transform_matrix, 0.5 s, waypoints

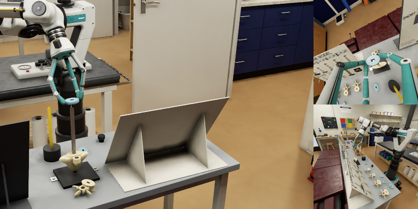R 585 -272 291, 58 2 -82, -71 -47 -52, 31, tips 0 -6 200, 47 28 200, -4 3 199. Base. Camera 1762 -908 849, -71 58 -40, 62 78 4
matrix: 0.395 -0.714 0.578 0.585 -0.881 -0.472 0.018 -0.272 0.260 -0.517 -0.816 0.291; gripper: 0.031; thumb: 0.000 -0.006 0.200; index: 0.047 0.028 0.200; middle: -0.004 0.003 0.199
base: 0.000 0.000 0.000

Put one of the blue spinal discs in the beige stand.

matrix: 0.395 -0.714 0.578 0.584 -0.881 -0.472 0.018 -0.272 0.260 -0.517 -0.816 0.159; gripper: 0.016; thumb: 0.000 -0.006 0.199; index: 0.041 0.025 0.200; middle: 0.003 0.004 0.197
